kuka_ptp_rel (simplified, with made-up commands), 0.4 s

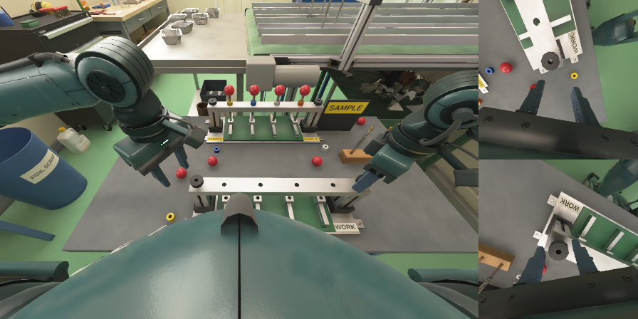R joints 84 81 -78 137 -86 95 -164, 302 -298 150, 0 0 -100, -63 77 0, 45. L joints 90 46 -76 134 100 -100 147, 303 144 185, 0 1 -100, -84 54 1, 45. Torso joints 357. Base. Head 0 52. Camera 105 0 479, 62 0 -78, 0 -100 0

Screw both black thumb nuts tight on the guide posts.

R: PTP_REL {A1 -0.01, A2 0.05, A3 -0.06, A4 -0.04, A5 -0.03, A6 -0.06, A7 -0.10}
L: PTP_REL {A1 -2.98, A2 -7.20, A3 -4.70, A4 -1.37, A5 -6.74, A6 3.00, A7 13.52}
